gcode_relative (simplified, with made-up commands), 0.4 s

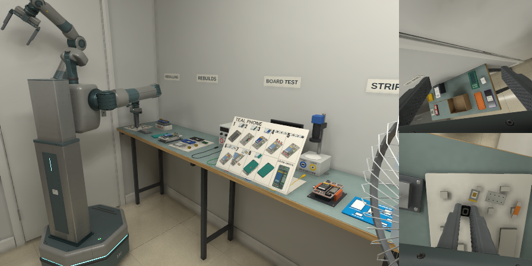R 653 -24 848, 0 0 -100, 40 92 0, 16. L -22 336 1539, -19 64 -75, 64 -49 -59, 128. Base. Camera -1104 -1292 1345, 90 34 -26, 36 -93 0

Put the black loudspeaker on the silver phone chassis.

T1 G91 G1 X-22.8 Y-36.9 Z46.7 A0.0 B0.0 C9.8 S13.3
T2 G91 G1 X0.1 Y0.3 Z-0.1
